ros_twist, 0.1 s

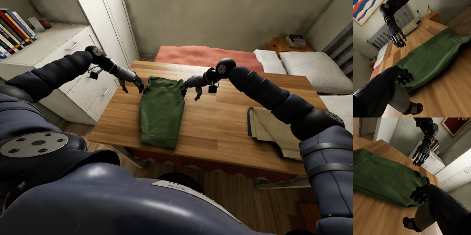R 543 105 93, 0 7 -100, 4 100 7, 51, tips 15 14 124, 21 80 125, 4 80 125, -13 80 121, -27 83 109. L 483 413 85, 1 -3 -100, -33 94 -4, 63, tips 15 -5 125, 21 -82 125, 4 -83 125, -12 -84 122, -27 -82 111. Base. Head 20 57. Camera 116 24 556, 51 19 -84, 34 -94 0

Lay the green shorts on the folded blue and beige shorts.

right_twist: {linear: {x: 0.015, y: 0.075, z: -0.067}, angular: {x: -0.04, y: 0.00, z: 0.08}}
right_gripper: {position: 0.052}
right_thumb: {thumb_x: 0.000, thumb_y: 0.000, thumb_z: 0.000}
right_index: {index_x: 0.000, index_y: 0.000, index_z: 0.000}
right_middle: {middle_x: 0.000, middle_y: 0.000, middle_z: 0.000}
right_ring: {ring_x: 0.000, ring_y: 0.000, ring_z: 0.000}
right_little: {little_x: 0.000, little_y: 0.000, little_z: 0.000}
left_twist: {linear: {x: 0.040, y: -0.071, z: -0.040}, angular: {x: -0.03, y: 0.01, z: 0.04}}
left_gripper: {position: 0.052}
left_thumb: {thumb_x: 0.000, thumb_y: -0.023, thumb_z: 0.001}
left_index: {index_x: 0.000, index_y: 0.034, index_z: 0.000}
left_middle: {middle_x: 0.000, middle_y: 0.025, middle_z: -0.001}
left_ring: {ring_x: 0.000, ring_y: 0.000, ring_z: 0.000}
left_little: {little_x: -0.003, little_y: 0.014, little_z: 0.000}
cmd_vel: {linear: {x: 0.000, y: 0.000}, angular: {z: 0.00}}
head: {pan: 0.00, tilt: 0.00}
